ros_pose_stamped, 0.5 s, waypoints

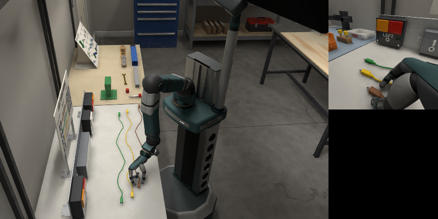R 493 162 18, 23 55 -80, 92 -38 0, 14, tips 16 27 124, 16 67 125, 6 44 74. Base. Camera 1075 1021 1256, -52 -61 -59, -78 63 4
pose: {position: {x: 0.4926, y: 0.1620, z: 0.0178}, orientation: {x: -0.789, y: -0.527, z: -0.262, w: 0.176}}
gripper: {position: 0.0136}
thumb: {thumb_x: 0.0156, thumb_y: 0.0267, thumb_z: 0.1238}
index: {index_x: 0.0158, index_y: 0.0671, index_z: 0.1248}
middle: {middle_x: 0.0061, middle_y: 0.0435, middle_z: 0.0743}
base: {forward: 0.0000, left: 0.0000, turn_left: 0.000}

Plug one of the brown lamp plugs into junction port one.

pose: {position: {x: 0.4953, y: 0.1657, z: 0.0053}, orientation: {x: -0.786, y: -0.531, z: -0.261, w: 0.177}}
gripper: {position: 0.0000}
thumb: {thumb_x: 0.0162, thumb_y: 0.0396, thumb_z: 0.1207}
index: {index_x: 0.0165, index_y: 0.0540, index_z: 0.1214}
middle: {middle_x: 0.0061, middle_y: 0.0436, middle_z: 0.0716}
base: {forward: 0.0001, left: 0.0000, turn_left: 0.000}
